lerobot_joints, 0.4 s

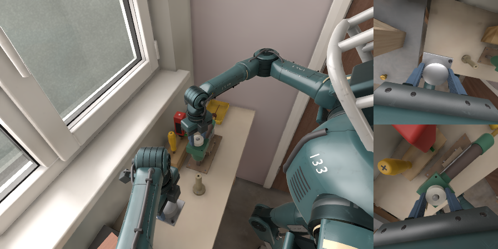R joints 88 30 -93 95 -92 86 -91, 476 -104 181, 1 0 -100, -41 -91 0, 46. L joints 105 50 -102 114 99 -86 69, 411 197 246, -1 0 -100, 10 -99 0, 55. Torso joints 384. Base. Camera 203 372 817, 39 -59 -71, -87 -50 -7
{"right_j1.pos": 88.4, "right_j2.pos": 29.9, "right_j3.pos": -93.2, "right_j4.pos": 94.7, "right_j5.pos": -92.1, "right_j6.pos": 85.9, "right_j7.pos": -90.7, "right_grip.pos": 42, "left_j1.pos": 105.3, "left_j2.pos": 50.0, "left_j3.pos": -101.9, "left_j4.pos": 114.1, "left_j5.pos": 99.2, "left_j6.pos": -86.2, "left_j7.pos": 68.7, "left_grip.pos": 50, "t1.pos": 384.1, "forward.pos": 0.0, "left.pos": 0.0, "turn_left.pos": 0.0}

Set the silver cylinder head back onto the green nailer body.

{"right_j1.pos": 88.3, "right_j2.pos": 29.9, "right_j3.pos": -93.2, "right_j4.pos": 94.6, "right_j5.pos": -92.2, "right_j6.pos": 85.8, "right_j7.pos": -90.7, "right_grip.pos": 57, "left_j1.pos": 105.4, "left_j2.pos": 50.0, "left_j3.pos": -101.8, "left_j4.pos": 114.1, "left_j5.pos": 99.3, "left_j6.pos": -86.3, "left_j7.pos": 68.7, "left_grip.pos": 43, "t1.pos": 384.1, "forward.pos": 0.1, "left.pos": 0.0, "turn_left.pos": 0.0}
